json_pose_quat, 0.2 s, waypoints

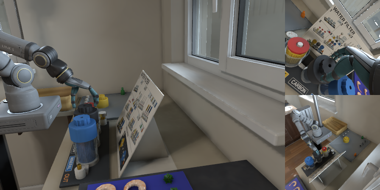R 363 -217 188, 0 0 -100, 100 4 0, 66, tips 13 0 105, 18 78 106, 3 78 105. Base. Camera 484 -1009 449, 12 95 -29, 99 -14 -5
{"arm": {"position": [0.363, -0.217, 0.188], "rotation": [0.001, -0.694, -0.720, 0.001], "gripper": 0.066, "thumb": [0.013, 0.000, 0.105], "index": [0.018, 0.078, 0.106], "middle": [0.003, 0.078, 0.105]}, "base": [0.000, 0.000, 0.000]}

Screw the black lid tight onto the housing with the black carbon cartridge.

{"arm": {"position": [0.362, -0.218, 0.186], "rotation": [0.000, -0.445, -0.896, 0.001]}}
